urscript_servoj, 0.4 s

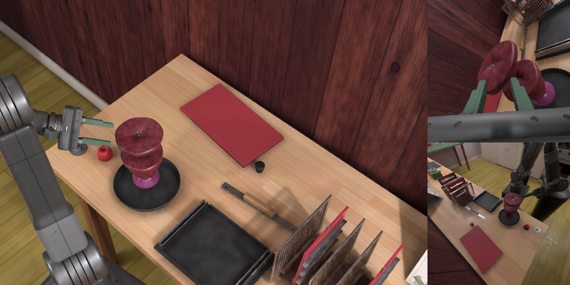R joints -66 28 116 -56 91 17, 373 161 258, 58 -75 -32, -67 -22 -71, 37. Torso joints 471. Base. Camera -244 -587 1420, 51 34 -79, 56 -83 0
servoj([-1.1569, 0.4816, 2.0194, -0.9833, 1.5850, 0.2953])
rq_move(169)
set_torso([0.471])
set_base([0.000, 0.000, 0.0000])

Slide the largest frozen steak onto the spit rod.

servoj([-1.1384, 0.4078, 1.9918, -0.9234, 1.5291, -0.0829])
